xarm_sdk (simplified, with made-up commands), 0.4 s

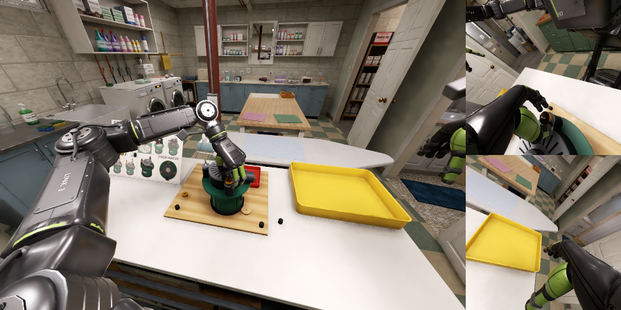R 577 -239 1209, -1 0 -100, 100 -4 -1, 96, tips 15 -12 123, 21 106 124, 4 106 125, -13 107 122, -28 104 102. L 432 229 1077, 0 0 -100, 23 97 0, 30, tips 17 -26 123, 24 -71 125, 6 -71 125, -10 -41 60, -22 -40 54. Base. Camera 101 41 1423, 74 39 -55, 47 -88 0
right.set_servo_cartesian([577.2, -239.4, 1209.2, -179.6, 0.1, 87.9])
right.set_gripper_position(850)
right.move_thumb(15.0, -12.0, 123.1)
right.move_index(21.1, 105.6, 124.2)
right.move_middle(4.0, 106.3, 125.3)
right.move_ring(-12.5, 106.7, 121.6)
right.move_little(-28.1, 104.4, 102.2)
left.set_servo_cartesian([432.1, 229.4, 1076.6, 179.8, 0.2, 166.7])
left.set_gripper_position(263)
left.move_thumb(16.6, -26.1, 123.3)
left.move_index(23.9, -70.7, 125.4)
left.move_middle(5.8, -70.8, 124.7)
left.move_ring(-9.8, -41.4, 60.0)
left.move_little(-21.9, -39.8, 54.5)
base.move(0.0, 0.0, 0.0)

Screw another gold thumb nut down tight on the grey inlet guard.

right.set_servo_cartesian([577.7, -239.5, 1208.7, -179.6, 0.1, 87.9])
left.set_servo_cartesian([433.4, 230.4, 1074.9, 179.5, -0.2, 184.4])
left.set_gripper_position(354)
left.move_thumb(11.7, -15.6, 124.5)
left.move_index(23.8, -71.2, 125.3)
left.move_middle(5.8, -71.2, 124.6)
left.move_ring(-9.8, -39.8, 66.1)
left.move_little(-21.0, -38.8, 58.5)
base.move(0.1, 0.0, 0.0)
